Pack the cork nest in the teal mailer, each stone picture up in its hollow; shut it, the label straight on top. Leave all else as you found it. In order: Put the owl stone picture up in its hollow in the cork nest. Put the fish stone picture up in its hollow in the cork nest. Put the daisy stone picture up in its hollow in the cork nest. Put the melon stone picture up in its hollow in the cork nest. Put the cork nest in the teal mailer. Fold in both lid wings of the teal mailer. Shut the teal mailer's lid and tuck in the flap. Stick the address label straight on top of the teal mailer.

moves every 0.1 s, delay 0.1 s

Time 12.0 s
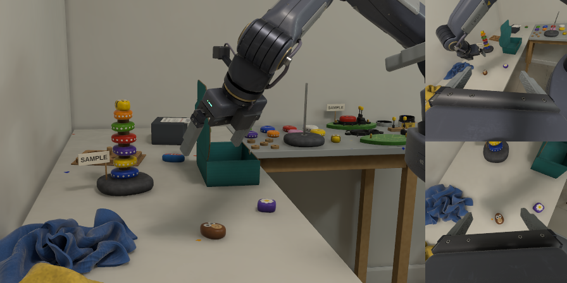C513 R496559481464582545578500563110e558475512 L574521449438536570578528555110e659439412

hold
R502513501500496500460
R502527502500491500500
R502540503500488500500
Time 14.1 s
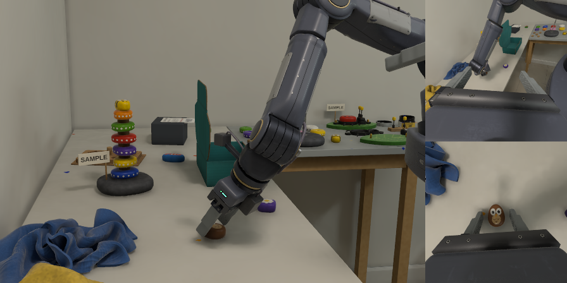C513 R497599482454582534559500581060e551494508 L574521449438536570578528555110e659439412

hold
R501499501499500500460
R501499501499500500460
R501499501500500500460
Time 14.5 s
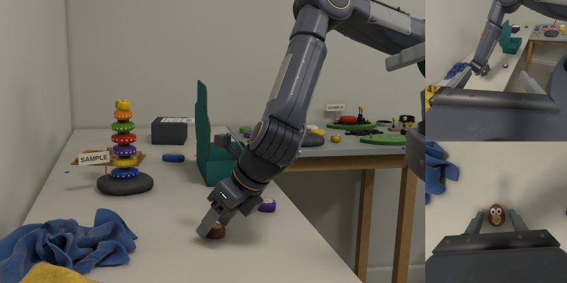C513 R497600482454582534559500581060e551494508 L574521449438536570578528555110e659439412

hold
R500499500500500500460
R500499500500500500460
hold
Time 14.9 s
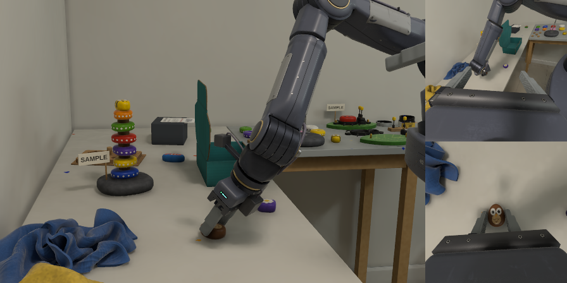C513 R497600482454582534559500581040e551494508 L574521449438536570578528555110e659439412

hold
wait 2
R501488501
R501478501
R501474500
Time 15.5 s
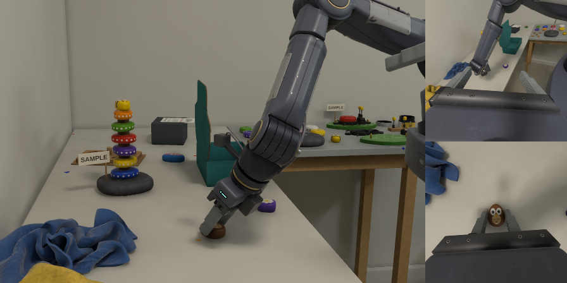C513 R497598482454582534559500581039e551493508 L574521449438536570578528555110e659439412

R501478500
R501486501
hold
hold
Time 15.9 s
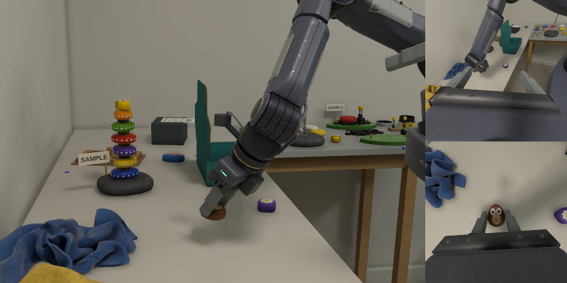C513 R497590482454582534559500581039e553487511 L574521449438536570578528555110e659439412

hold
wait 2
B500495503
B500486509
B501475516
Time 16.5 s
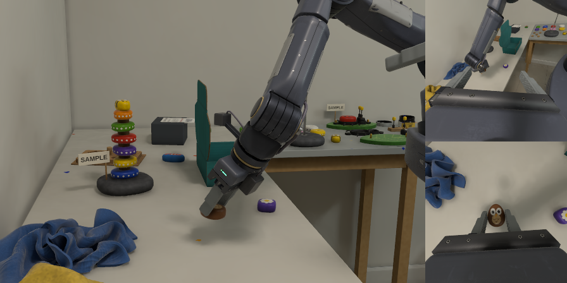C513 R497590482454582534559500581039e553487511 L574521449438536569578528555110e659439412

B502465521
B502457526
B503448531
B503443535
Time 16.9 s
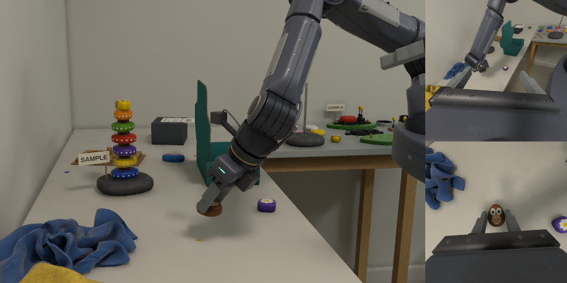C513 R495590487452582531554500584039e549487519 L573521458434536566575528560110e661439427

B504437539
B504435541
B504430543
B504430543
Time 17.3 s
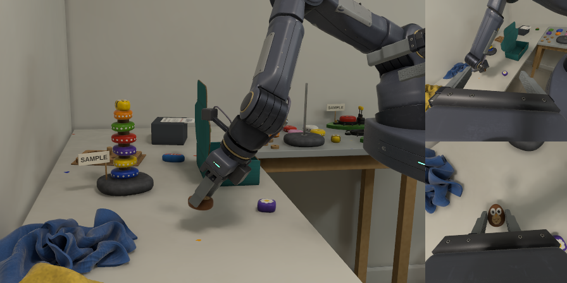C513 R490590495449582525544500590039e540487533 L571521475427536558568528568110e662439454

B504432542
B504435540
B504439537
B504445534
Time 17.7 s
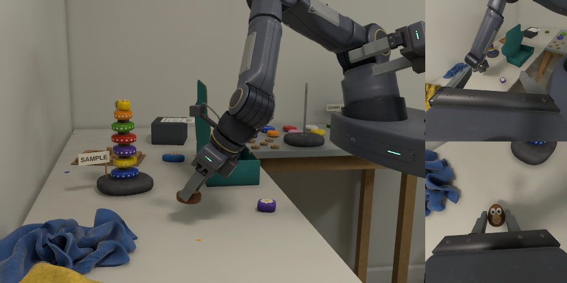C513 R484590504446582519533500594039e529487547 L567521494420536548559528576110e659439484

B503452530
B502458526
B501467520
B501477514
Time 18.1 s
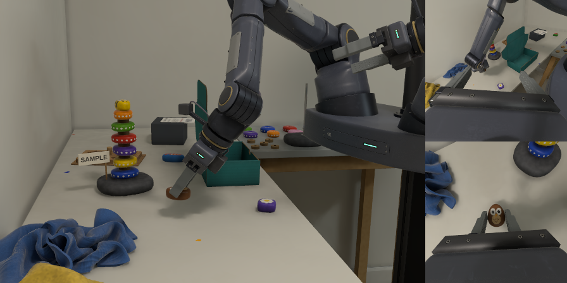C513 R478590509445582514524500597039e519487557 L562521508416537541552528581110e655439506

B500488507
hold
hold
hold
